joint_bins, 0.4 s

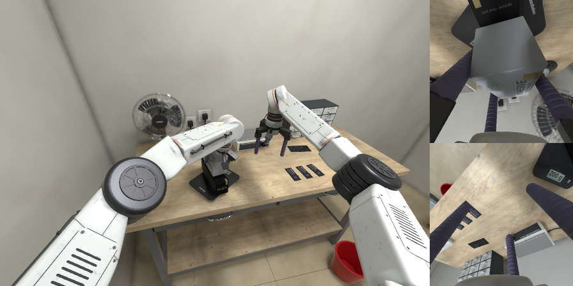R joints 86 41 112 53 29 129 135, 759 -424 190, 0 0 -100, -16 99 0, 116. L joints 103 -22 57 35 -54 -79 88, 788 -184 154, 45 7 -89, -15 99 0, 91. Torso joints 790. Camera 145 -24 687, 81 -19 -56, -23 -97 0

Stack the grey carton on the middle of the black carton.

128 128 128 128 128 128 128 255 125 128 124 129 126 133 128 196 128
